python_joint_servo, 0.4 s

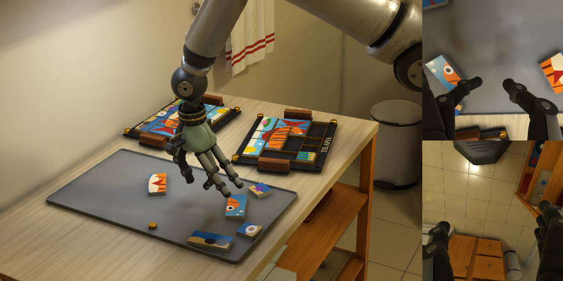R joints 129 0 -110 107 -59 32 109, 404 72 1057, 0 0 -100, 0 100 0, 126, tips 0 -75 145, 23 74 147, 0 74 147, -23 74 147. L joints 18 128 -80 104 -28 24 -27, 139 698 914, 0 -1 -100, 37 93 -1, 30, tips 0 24 145, 23 -99 132, 0 -23 147, -23 -99 133. Torso joints 738. Base. Camera -1029 272 1632, 85 28 -45, 29 -96 -6
right.servo_j([2.257, -0.006, -1.920, 1.871, -1.022, 0.554, 1.910])
right.gripper.move(0.126)
right.move_thumb(0.000, -0.075, 0.145)
right.move_index(0.023, 0.074, 0.147)
right.move_middle(0.000, 0.074, 0.147)
right.move_ring(-0.023, 0.074, 0.147)
left.servo_j([0.312, 2.228, -1.391, 1.816, -0.495, 0.418, -0.472])
left.gripper.move(0.030)
left.move_thumb(0.000, 0.024, 0.145)
left.move_index(0.023, -0.099, 0.132)
left.move_middle(0.000, -0.023, 0.147)
left.move_ring(-0.023, -0.099, 0.133)
torso.move(0.738)
base.move(0.000, 0.000, 0.000)

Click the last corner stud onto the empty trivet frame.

right.servo_j([2.256, -0.006, -1.921, 1.870, -1.022, 0.554, 1.908])
left.servo_j([0.382, 2.219, -1.653, 1.638, -0.371, 0.538, -0.537])
left.move_index(0.023, -0.102, 0.129)
left.move_middle(0.000, -0.024, 0.147)
left.move_ring(-0.023, -0.102, 0.129)
